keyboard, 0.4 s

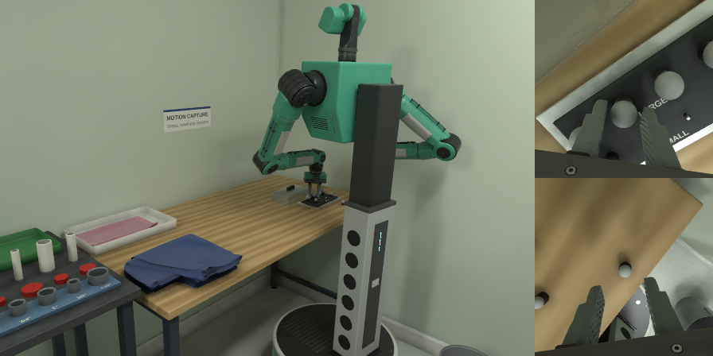R 527 627 2018, -1 99 11, 100 0 10, 40. L 260 660 2017, 0 100 7, 100 0 9, 34. Base. Camera 702, 1 27 96, 100 -3 0

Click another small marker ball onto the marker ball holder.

R> d2 f18 w2 k1 e1 x3 L> a7 r41 s3 e2 z3
